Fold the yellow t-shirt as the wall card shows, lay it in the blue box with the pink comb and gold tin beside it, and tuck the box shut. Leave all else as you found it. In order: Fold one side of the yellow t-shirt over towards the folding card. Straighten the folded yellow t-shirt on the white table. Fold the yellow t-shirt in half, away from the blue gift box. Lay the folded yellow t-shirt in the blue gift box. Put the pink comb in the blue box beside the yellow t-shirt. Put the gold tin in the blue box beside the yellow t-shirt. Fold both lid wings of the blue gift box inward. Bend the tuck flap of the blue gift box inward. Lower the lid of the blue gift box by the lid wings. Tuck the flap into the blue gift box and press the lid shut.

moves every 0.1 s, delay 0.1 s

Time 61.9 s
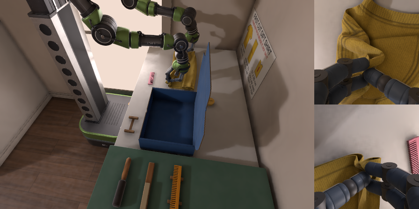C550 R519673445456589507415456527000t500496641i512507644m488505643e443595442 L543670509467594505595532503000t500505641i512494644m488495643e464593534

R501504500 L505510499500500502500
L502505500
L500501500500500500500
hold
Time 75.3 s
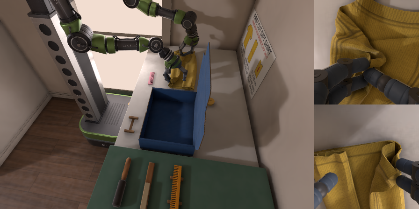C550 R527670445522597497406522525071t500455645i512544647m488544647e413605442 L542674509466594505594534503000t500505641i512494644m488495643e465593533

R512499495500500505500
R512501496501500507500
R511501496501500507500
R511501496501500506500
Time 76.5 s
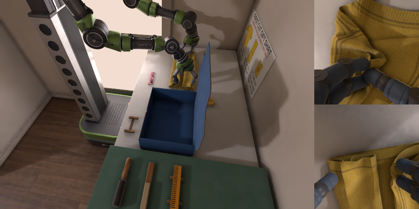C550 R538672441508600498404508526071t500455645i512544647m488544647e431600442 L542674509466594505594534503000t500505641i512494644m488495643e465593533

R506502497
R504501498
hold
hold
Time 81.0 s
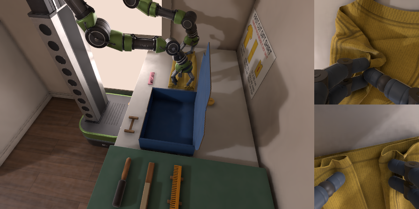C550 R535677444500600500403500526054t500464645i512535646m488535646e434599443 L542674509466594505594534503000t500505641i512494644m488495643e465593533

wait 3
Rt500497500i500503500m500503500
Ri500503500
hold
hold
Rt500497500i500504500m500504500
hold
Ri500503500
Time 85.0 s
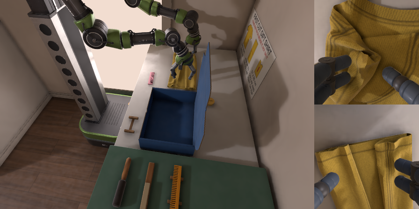C550 R534664444500600500403500526068t500457645i512542646m488542646e431600443 L545673509468595505595531503040t500529646i512472647m488472647e466592533

L505497499498500491500t500503500i500497500m500497500
L505497499498500491500t500503500i500497500m500497500
L505498499499500491500
L505497500499500491500t500503500i500497500m500497500
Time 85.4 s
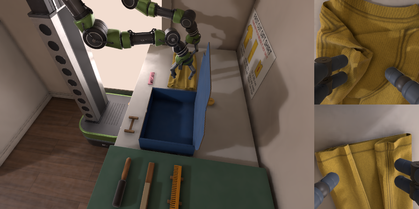C550 R534664444500600500403500526068t500457645i512542646m488542646e431600443 L548672509479598503598520502047t500533646i512468647m488468647e461595534

L503493502499501491500m500497500
L501488505498501492500t500503500i500497500m500497500
L500484507498502492500t500503500i500497500m500497500
L498483508498502492500t500503500i500497500m500497500
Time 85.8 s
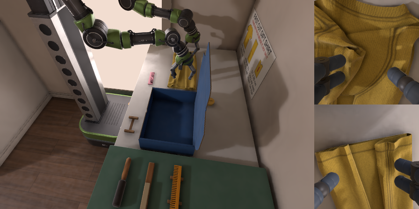C550 R534664444500600500403500526068t500457645i512542646m488542646e431600443 L549669509489599501599511501053t500535646i512466647m488465647e456598537

L498482508499502492500t500503500i500497500m500497500
L498482509499502493500t500504500i500496500m500497500
L496481512499501495500m500497500
L493479516t500503500i500496500m500496500
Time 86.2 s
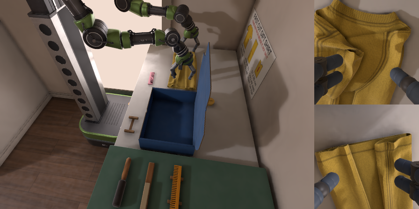C550 R534664444500600500403500526068t500457645i512542646m488542646e431600443 L549664512498600500600502499060t500539646i512462647m488462647e449600539

L492478519m500497500
L491479519
L493484514
hold
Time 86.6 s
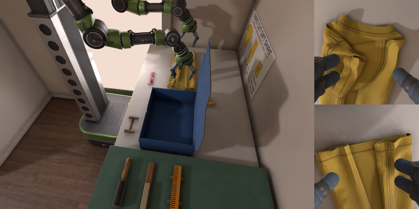C550 R534664444500600500403500526068t500457645i512542646m488542646e431600443 L547657518500600499600500499065t500541646i512459647m488459647e445602542

hold
hold
hold
L494501491500501498500
L487504483500501496500
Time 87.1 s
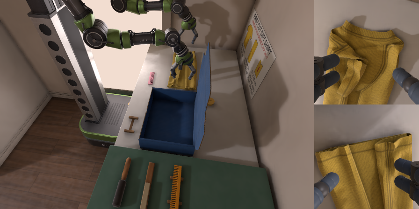C550 R534664444500600500403500526068t500457645i512542646m488542646e431600443 L546655519500600500600500499065t500541646i512459647m488459647e445602542

L482508475499501494500
L481511474499501493500
R499499500 L483515475499502492500
L485519478499502492500
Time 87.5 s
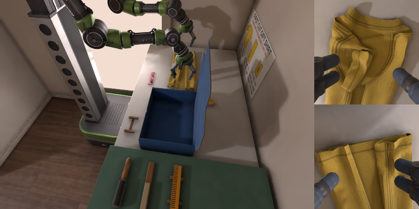C550 R534664444500600500403500526068t500457645i512542646m488542646e431600443 L541658511506600499600494497065t500541646i512459647m488459647e438604542

L490523483499502494500
L495526488499501496500
L499526492
L502524495
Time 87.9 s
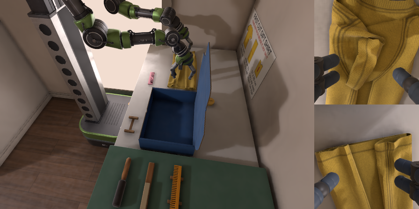C550 R534664444500600500403500526068t500457645i512542646m488542646e431600443 L538665506513599498599487495065t500541646i512459647m488459647e435604542

L509517496
L515509497
L520503498
L522500498
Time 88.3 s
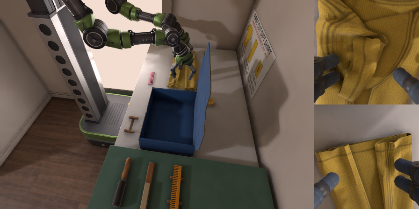C550 R534664444500600500403500526068t500457645i512542646m488542646e431600443 L542672504513599498599487495065t500541646i512459647m488459647e440603540

L522499499
L522499499
L521499499
L520499499
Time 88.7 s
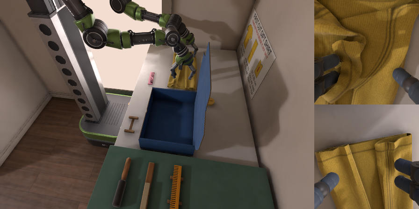C550 R534664444500600500403500526068t500457645i512542646m488542646e431600443 L550672504513599498599487495065t500541646i512459647m488459647e447601538

L518499499
L516500499
L513501499
L513501499
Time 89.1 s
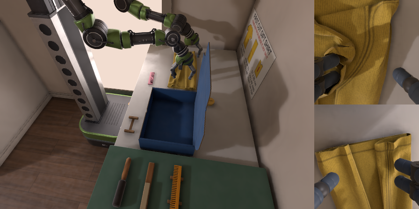C550 R534664444500600500403500526068t500457645i512542646m488542646e431600443 L555672503513599498599487495065t500541646i512459647m488459647e452599536

L512501499
L512501499
L508503499
L505503500
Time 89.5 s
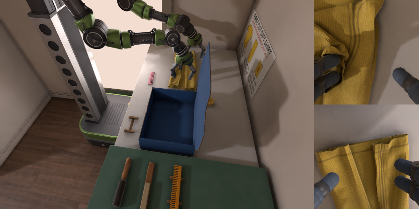C550 R534664444500600500403500526068t500457645i512542646m488542646e431600443 L560673503513599498599487496066t500541646i512459647m488459647e458596534

L501496501
L499487503
L497479503
L497478503
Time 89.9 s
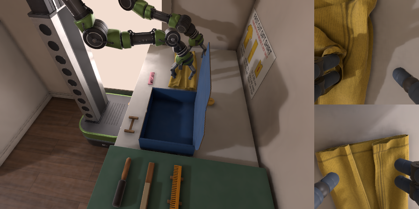C550 R534664444500600500403500526068t500457645i512542646m488542646e431600443 L562672503513599498599487495066t500541646i512459647m488459647e458596535

L497484502
L498491502
hold
hold
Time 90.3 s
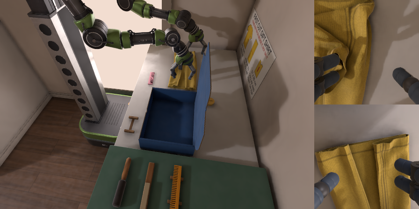C550 R534664444500600500403500526068t500457645i512542646m488542646e431600443 L561667504513599498599486495066t500541646i512459647m488459647e456597536

L499499500
hold
L497496503500500501500t500502500i500499500m500499500
L492491510500500503500
L486487517501500505500t500502500i500498500m500498500
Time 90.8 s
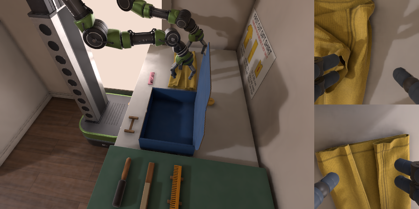C550 R534664444500600500403500526068t500457645i512542646m488542646e431600443 L560666505512599498599488495067t500543646i512459647m488459647e455598536

L480486522501500507500
L476489523501500507500t500502500i500498500m500498500
L473494523501500507500m500498500
L472500520501500506500t500502500i500498500m500498500
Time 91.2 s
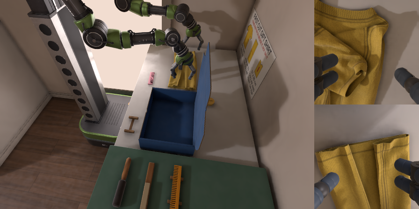C550 R534664444500600500403500526068t500457645i512542646m488542646e431600443 L553662513505600499600495495071t500544646i512457647m488457647e450600540

L473504516501500505500
L478505512
L487503507
hold
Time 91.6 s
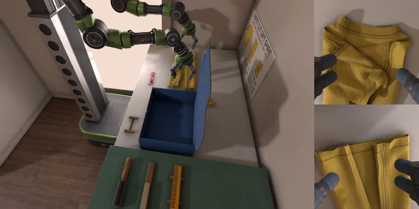C550 R534664444500600500403500526068t500457645i512542646m488542646e431600443 L545664517500600500600500495073t500545646i512456647m488456647e444602542

hold
hold
L500508497t500502500i500498500m500498500
L500516495t500503500i500497500m500497500
L500522493
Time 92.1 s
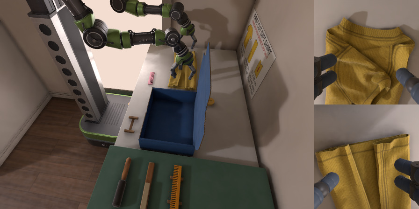C550 R534664444500600500403500526068t500457645i512542646m488542646e431600443 L545665517500600500600500495075t500546646i512455647m488455647e444602542

L500523493
L499519495
L499514497
L499510499
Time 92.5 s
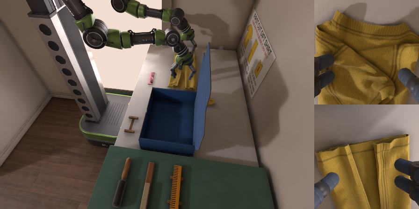C550 R534664444500600500403500526068t500457645i512542646m488542646e431600443 L545672515500600500600500495078t500548646i512453647m488453647e446602541

L499508500
L499507500
L499507500t500503500i500497500m500497500
hold
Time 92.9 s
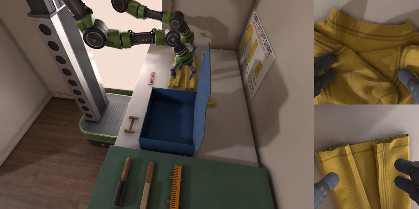C550 R534664444500600500403500526068t500457645i512542646m488542646e431600443 L545675515500600500600500495078t500548646i512453647m488453647e447601541

Lt500505500i500495500m500495500
L499501500m500495500
Li500496500m500495500
Lm500496500
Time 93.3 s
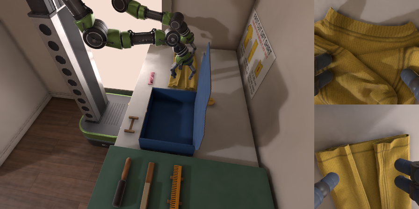C550 R534664444500600500403500526068t500457645i512542646m488542646e431600443 L545676515500600500600500495087t500553646i512448647m488450647e447601541

Lt500503499i500497499m500493499
Lt500504499i500498500m500493499
Lt500507499i500496500m500490499
Lt500506499
Lt500506500m500493500
